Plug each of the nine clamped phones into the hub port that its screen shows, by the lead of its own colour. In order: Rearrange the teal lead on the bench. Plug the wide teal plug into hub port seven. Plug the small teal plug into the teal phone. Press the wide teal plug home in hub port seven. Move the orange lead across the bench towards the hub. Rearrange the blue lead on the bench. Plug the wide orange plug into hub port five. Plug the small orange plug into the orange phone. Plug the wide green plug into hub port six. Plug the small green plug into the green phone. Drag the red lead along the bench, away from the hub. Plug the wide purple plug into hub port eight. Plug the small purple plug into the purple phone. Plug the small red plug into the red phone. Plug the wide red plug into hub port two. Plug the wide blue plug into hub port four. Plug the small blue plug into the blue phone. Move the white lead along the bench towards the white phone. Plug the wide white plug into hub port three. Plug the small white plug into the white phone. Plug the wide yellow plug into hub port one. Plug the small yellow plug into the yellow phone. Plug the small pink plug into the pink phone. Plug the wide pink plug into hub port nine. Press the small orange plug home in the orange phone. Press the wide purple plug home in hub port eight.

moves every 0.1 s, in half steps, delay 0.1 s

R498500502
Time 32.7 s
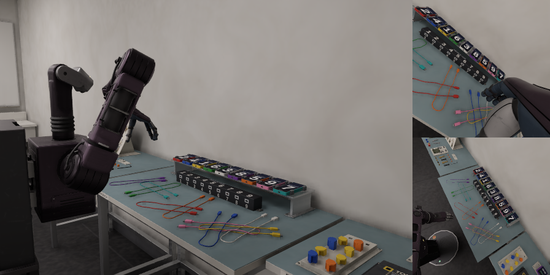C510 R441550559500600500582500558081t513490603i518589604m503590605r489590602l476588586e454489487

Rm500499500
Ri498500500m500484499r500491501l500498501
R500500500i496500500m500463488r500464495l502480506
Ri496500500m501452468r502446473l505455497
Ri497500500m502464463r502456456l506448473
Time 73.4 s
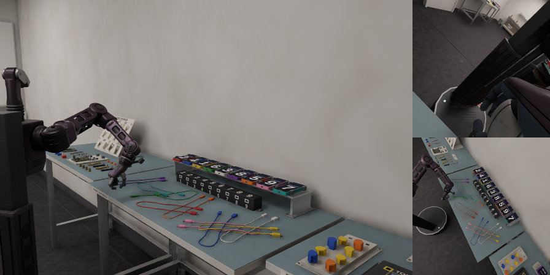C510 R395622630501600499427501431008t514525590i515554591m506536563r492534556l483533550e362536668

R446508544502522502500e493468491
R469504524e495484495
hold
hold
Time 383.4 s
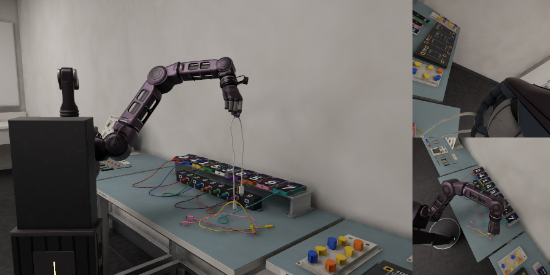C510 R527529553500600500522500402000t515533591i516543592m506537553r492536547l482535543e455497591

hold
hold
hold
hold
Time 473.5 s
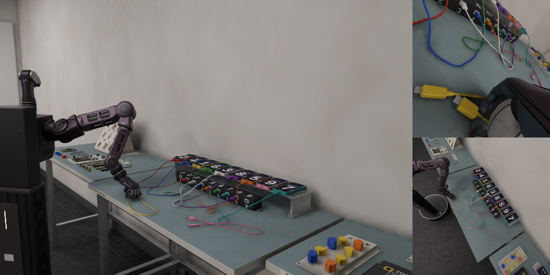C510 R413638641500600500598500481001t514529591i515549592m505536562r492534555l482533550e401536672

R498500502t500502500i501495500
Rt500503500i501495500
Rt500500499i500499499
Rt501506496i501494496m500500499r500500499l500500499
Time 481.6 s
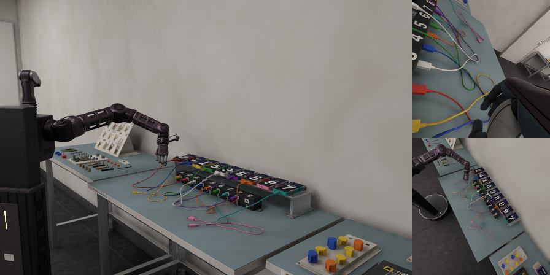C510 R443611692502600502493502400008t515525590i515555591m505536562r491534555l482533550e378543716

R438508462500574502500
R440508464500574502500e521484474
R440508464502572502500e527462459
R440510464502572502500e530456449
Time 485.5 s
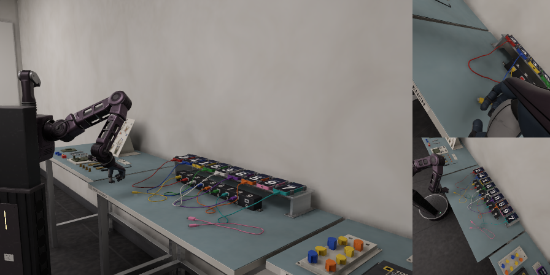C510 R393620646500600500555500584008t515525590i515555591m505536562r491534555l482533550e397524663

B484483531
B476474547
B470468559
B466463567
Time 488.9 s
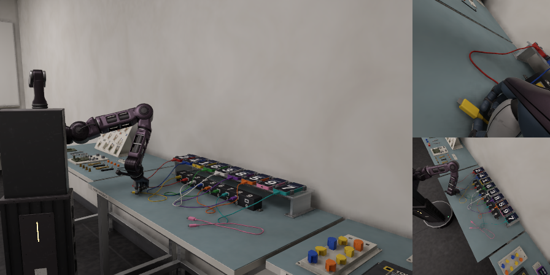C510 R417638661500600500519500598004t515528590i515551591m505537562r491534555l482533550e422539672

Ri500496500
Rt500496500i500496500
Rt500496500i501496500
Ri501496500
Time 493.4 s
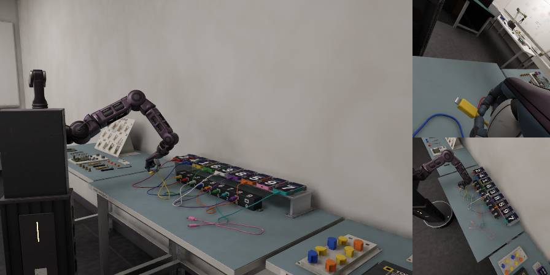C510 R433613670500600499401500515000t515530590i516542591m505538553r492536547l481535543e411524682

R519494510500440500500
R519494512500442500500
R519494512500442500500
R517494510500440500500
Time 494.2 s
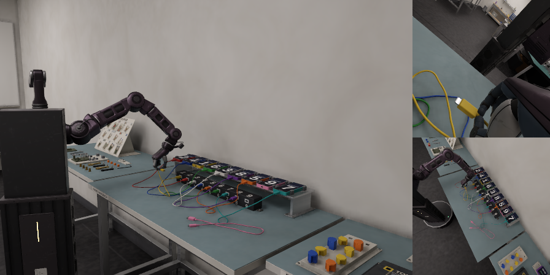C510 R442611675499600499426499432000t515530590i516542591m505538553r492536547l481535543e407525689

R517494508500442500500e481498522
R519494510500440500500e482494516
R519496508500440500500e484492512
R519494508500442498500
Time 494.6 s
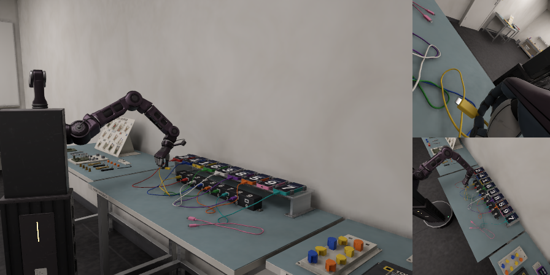C510 R447610677499600499463499407000t515530590i516542591m505538553r492536547l481535543e403523693

R521496511500442498500
R523496513500440500500
R527496513500442500500
R530498516500440500500
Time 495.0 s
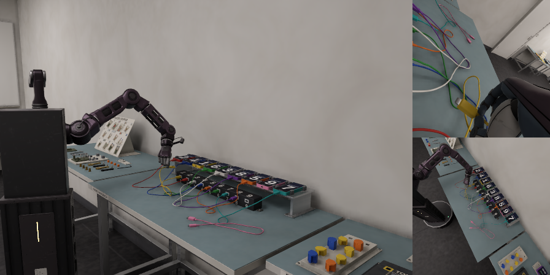C510 R452610680499600499507499400000t515530590i516542591m505538553r492536547l481535543e399521695

R539502523500444500500
R554506535502444500500
R561512542502454500500
R563516546500468498500
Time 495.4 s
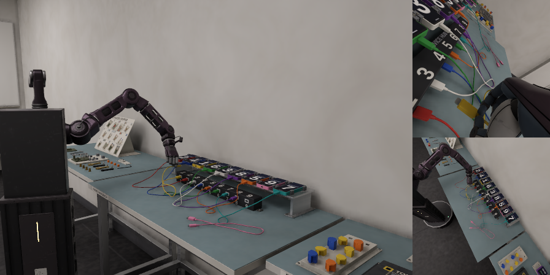C510 R462611686499600499547500412000t515530590i516542591m505538553r492536547l481535543e401523694

R557516541500482498500
R544512536502490498500
R529508524
R518506514
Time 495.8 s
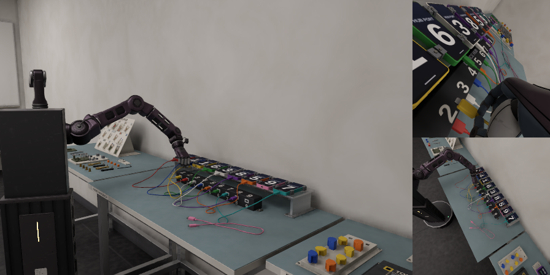C510 R474614694499600499558500418000t515530590i516542591m505538553r492536547l481535543e407532694

R509502509500500500500
R501500504
hold
hold
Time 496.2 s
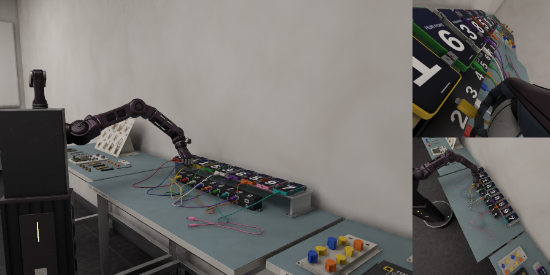C510 R476615696499600499558500418000t515530590i516542591m505538553r492536547l481535543e408534694

hold
hold
R500500500500502500500
R504500500498502502500
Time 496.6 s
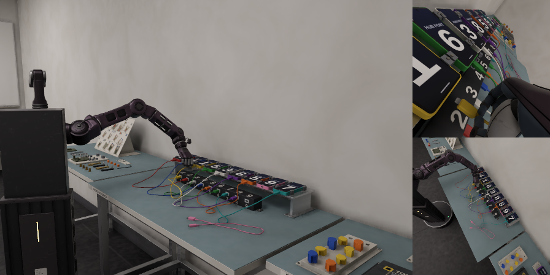C510 R476615696499600499557500418000t515530590i516542591m505538553r492536547l481535543e408534694

R504500502
R503498504
R501498504
R502498502
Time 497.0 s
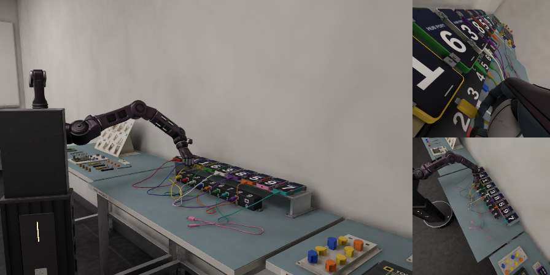C510 R477615697498600498557499418000t515530590i516542591m505538553r492536547l481535543e409536693

R502498502
R504498502
R503500504
R503498504
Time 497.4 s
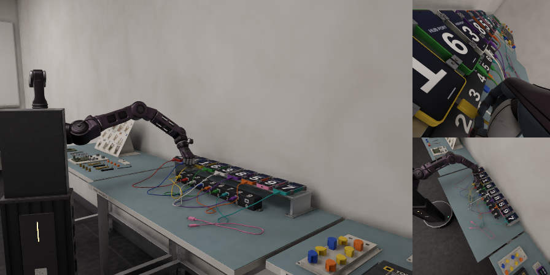C510 R478615698498600498557499418000t515530590i516542591m505538553r492536547l481535543e410538693

R505498507
R507500509
R507500509
R509500511
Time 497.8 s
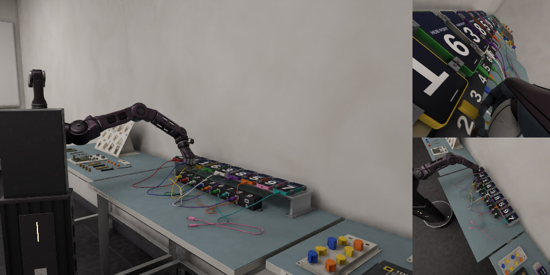C510 R479615698498600498557499418000t513530590i516542592m505538553r492536547l481535543e411540693

R508500513
R508498515
R508500515
R508498515
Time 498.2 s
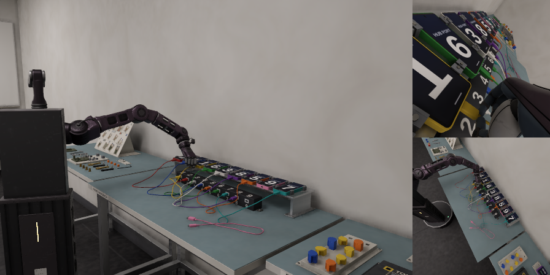C510 R480615699498600498557499418000t512530590i516543592m505538553r492536547l481535543e412542693

R508500515
R508500515
hold
hold
R501500506t505513493i503487490r500500501l500500501
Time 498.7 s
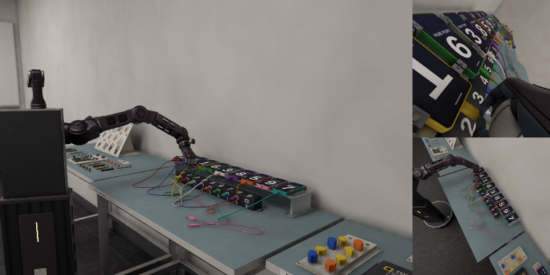C510 R480615699498600498556499417000t512531590i516543592m505538553r492536547l481535543e412543693

R494498499t504506497i501496495m500499504r500499503e497478496
R494498497t503497500i499507499r500498507l501498504
R492494497500502500500t502494501i499511500m500499508r500499505l501498506
R479476491500514500500t502493501i499512501
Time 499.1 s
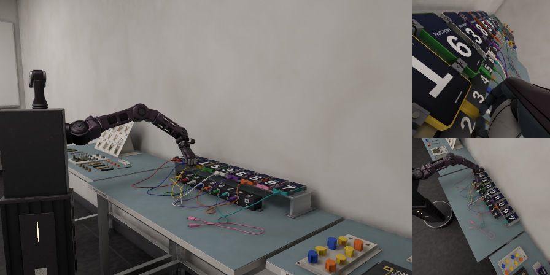C510 R479615699498600498557500418001t514528590i515548591m506536558r492534552l482533546e411539692

R460460485500530500500i499507501r500500502
R438470476498550500500t500498500m500500502
R423492470498564498500t500501500i500499500r500500502l500500501
R417504468498572498500t500501500i500499500
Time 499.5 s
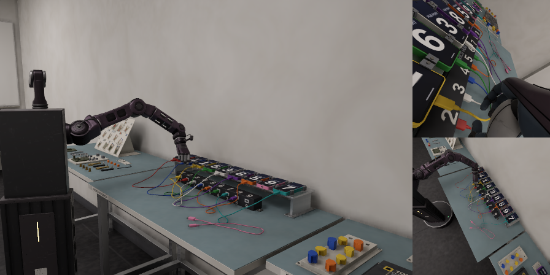C510 R468610695499600499526499404009t515524590i515555592m506536562r492534554l482533549e407532694

R415506467498572500500r500500501
R416508465498572500500e497484496
R418508466498572500500e497482492
R418508466500572500500
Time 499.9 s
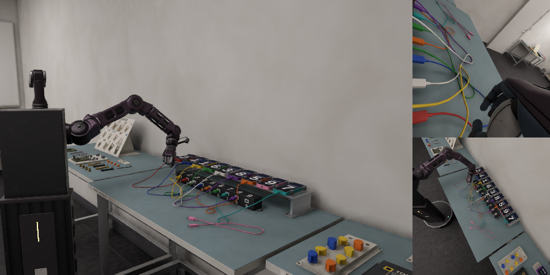C510 R451611688499600499474499403008t515525590i515554592m506536562r492534555l482533550e404528695

R415508467500574500500
R417506468500572500500
R423506470500572500500
R433508474500572500500
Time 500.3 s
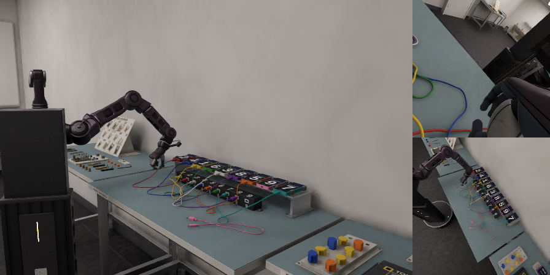C510 R434613681500600499428499430008t515525590i515554592m506536562r492534555l482533550e402523693

R444508479500572500500
R454508484500572500500
R457508487500572500500e515492474
R463508489500572500500e516492472
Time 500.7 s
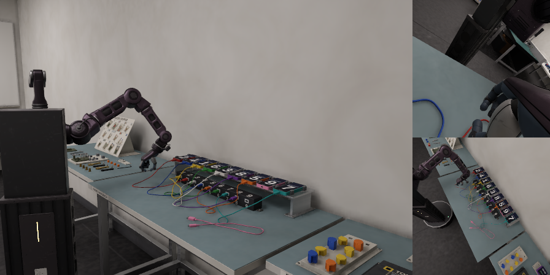C510 R424615677500600499403500477008t515525590i515554592m506536562r492534555l482533550e404520689

R465508490500570500500e515492474
R467508490500570500500e513492475
R467506492500570500500
R467506490500570500500e505498489
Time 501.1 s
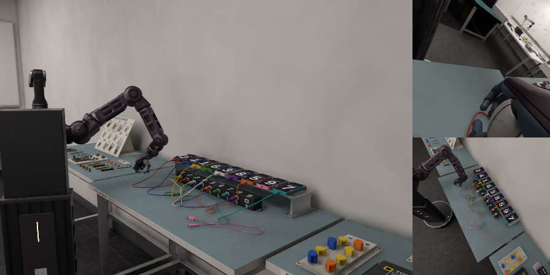C510 R417617675500600499405500530008t515525590i515554592m506536562r492534555l482533550e406518683

R467506490500570500500e502502498
R469508492500568500500e502502496
R473508493500562498500e501508504
R477506493502550498500e503508504
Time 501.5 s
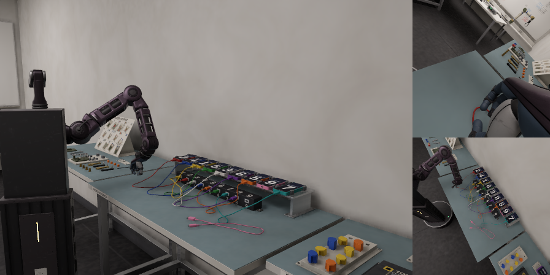C510 R410618673500600499431500572008t515525590i515554592m506536562r492534555l482533550e406518683

R481504494500538500500
R488502497500522500500
hold
R498498502
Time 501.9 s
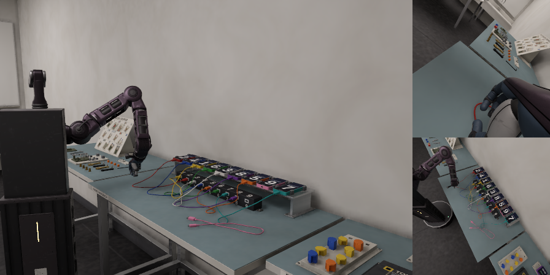C510 R408619672500600500446500584008t515525590i515554592m506536562r492534555l482533550e407518683

hold
hold
B497496497
B490490491
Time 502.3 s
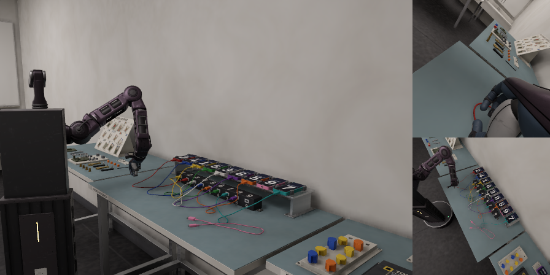C510 R408619672500600500445500584008t515525590i515554592m506536562r492534555l482533550e407518682

B482483484
B475476478
B469470473
B463464468
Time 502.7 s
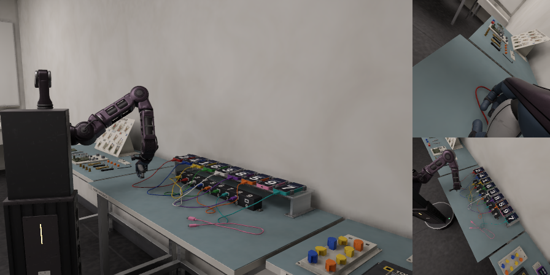C510 R424619659500600500450500587008t515525590i515554592m506536562r492534555l482533550e423518670

B458460464
B455457462
B452455459
B450453457
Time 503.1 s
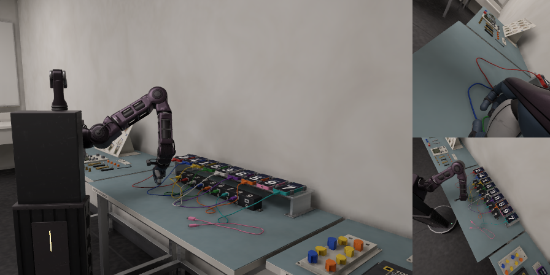C510 R450619633500600500461500592008t515525590i515554592m506536562r492534555l482533550e451518643

B450454457
B451454458
B452455459
B456458462
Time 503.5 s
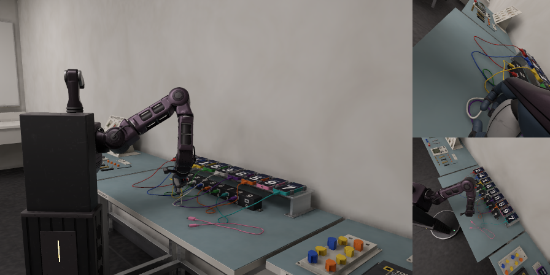C510 R475619600500600500473500596008t515525590i515554592m506536562r492534555l482533550e477518610

B461463466
B466467470
B471472475
B478479481
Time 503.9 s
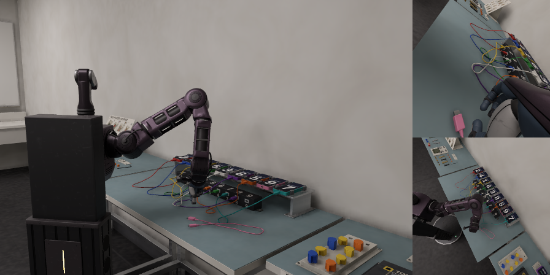C510 R491619574500600500482500598008t515525590i515554592m506536562r492534555l482533550e493518584

B485486487
B493493493
hold
hold
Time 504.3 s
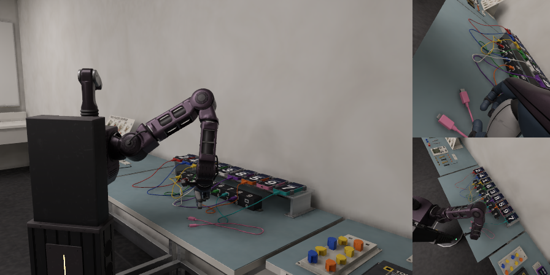C510 R494619567500600500484500599008t515525590i515554592m506536562r492534555l482533550e497518577

hold
hold
R500504498
R498520498500502500500
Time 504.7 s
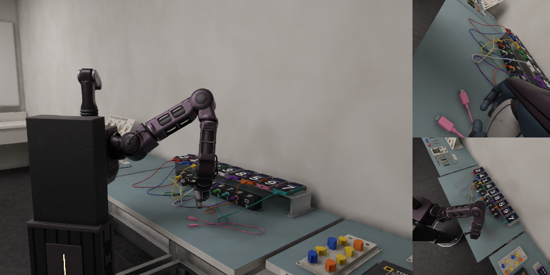C510 R494619567500600500484500599008t515525590i515554592m506536562r492534555l482533550e497518577

R498538498
R499544496500504500500e524544483
R499540496e523544497
R498522498e514530502
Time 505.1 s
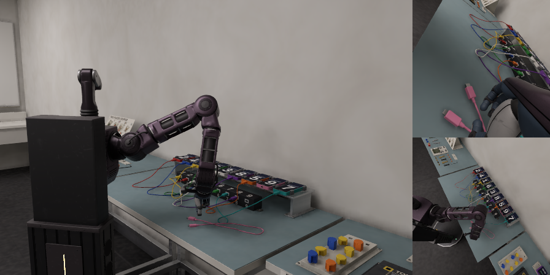C510 R495628566500600500487500599008t515525590i515554592m506536562r492534555l482533550e502526574

R498506500
hold
hold
R498514502
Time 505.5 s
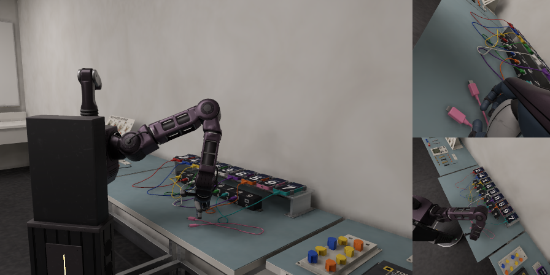C510 R494629566500600500487500599008t515525590i515554592m506536562r492534555l482533550e503527574

R496528503
R496536503
R498532502
R498526504
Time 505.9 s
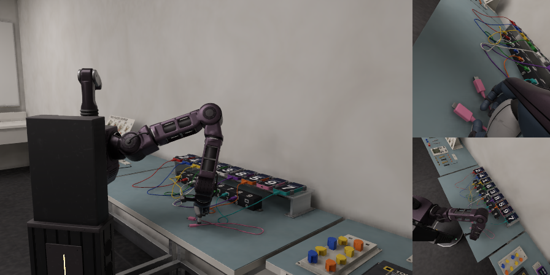C510 R494635566500600500487500599008t515525590i515554592m506536562r492534555l482533550e505532571

R498520502
R498510502
hold
hold
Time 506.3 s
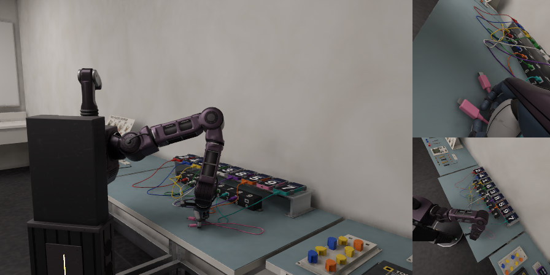C510 R494638566500600500487500599008t515525590i515554592m506536562r492534555l482533550e506535570

Rt500504500i501495500
R500500500
Ri501495500
Rt500502500i500495500
Ri500495500
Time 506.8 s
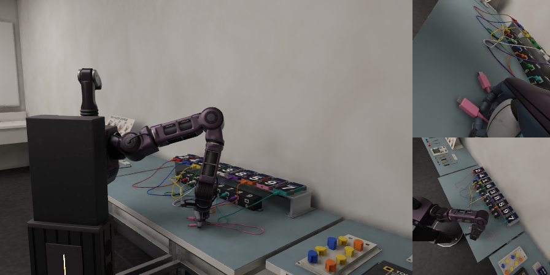C510 R494638566500600500487500599002t515528591i516549592m506536562r492534555l482533550e506535570

Rt499502500i500495500
Rt500504500i501496500
Rt500502499i500498499
Rt501508495i502492495m500500498r500500499l500500499
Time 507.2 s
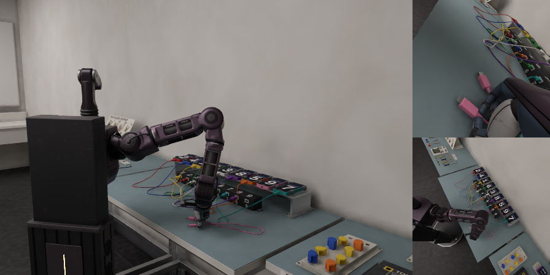C510 R494638566500600500487500599000t514530591i516545592m506536562r492534555l482533550e506534570

Rt502514492i503487491m500500497r500500497l500500498
Rt502515491i503485490l501500498
R498502502m500500497l501500498
R498504502m500500497r500500498l501500498
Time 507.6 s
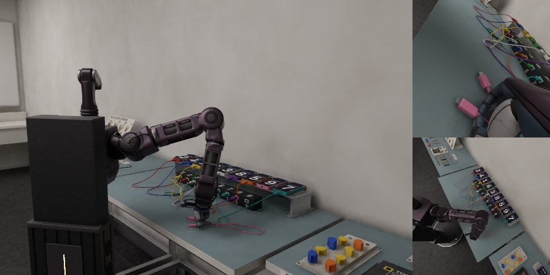C510 R494638566500600500487500599000t515531590i516543591m506536559r492534553l482533548e506535570

R498504502t502515492r500500498
R498502502m500500497r500500498l500500498
R498492502
R498480502m500500497r500500498l500500498
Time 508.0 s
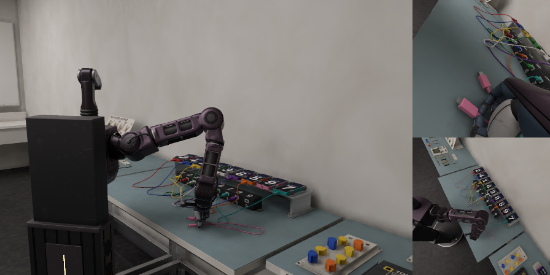C510 R494638566500600500487500599000t515531590i516543591m506536556r492534551l483533546e506534570

R498468502
R498464500
R498466500t502515491m500501499r499501498l500501499
R498472502
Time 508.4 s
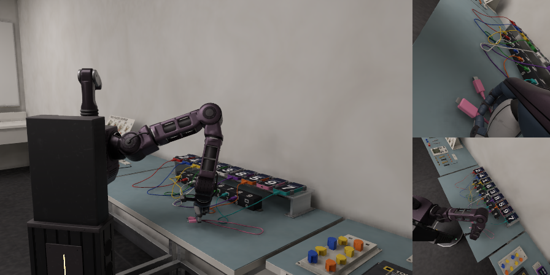C510 R494632566500600500487500599000t515531590i516543592m506536554r492534549l482533544e504529574

R498484502
R498494502
Rr500501499l500501499
hold
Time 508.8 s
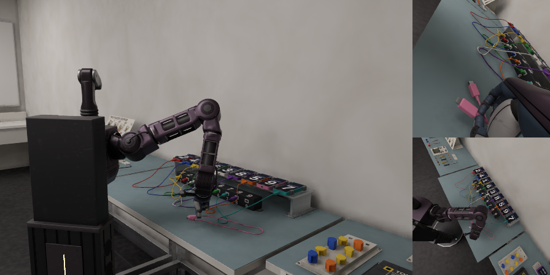C510 R494629566500600500487500599000t515531590i516543592m506537553r491535547l482535543e503527575

R500496500
R503476504500490500500
R509458507500476500500
R515458512500460500500
R518468516500448500500
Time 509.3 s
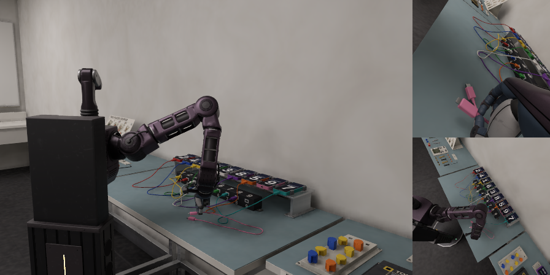C510 R496623567500600500475500597000t515531590i516543592m506537553r491536547l482535543e499522580

R522478517500442502500
R522484517500442502500
R522486517500442500500
R520488517500444500500e492496513
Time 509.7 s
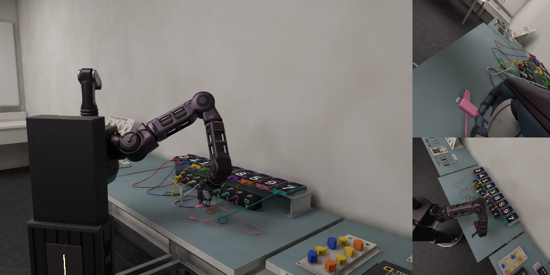C510 R501619571499600500437500578000t515531590i516543592m506537553r491536547l482535543e497521587

R520488517500444502500e494492503
R520488517500442500500e495498511
R520488517500444500500
R520488517500444502500
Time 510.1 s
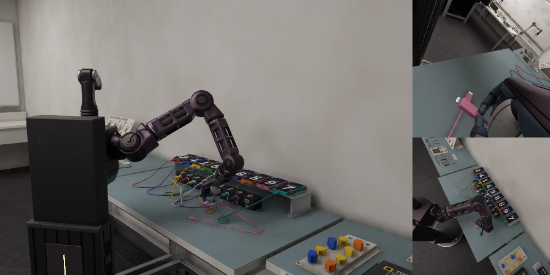C510 R505616574499600499410499544000t515531590i516543592m506537553r491536547l482535543e495520590

R520490517500442502500
R520492517502442500500
R520492517502444500500
R520490515500444500500
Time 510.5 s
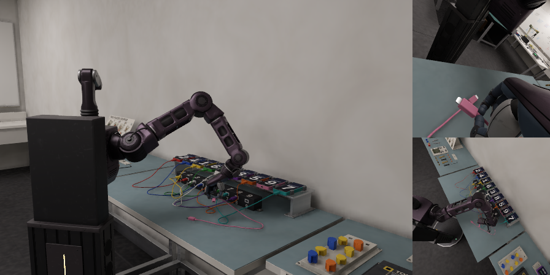C510 R510614578498600499400498503000t515531590i516543592m506537553r491536547l482535543e493522596

R520492515500444502500
R520494515500442502500
R520494515502444502500
R518494514502444500500
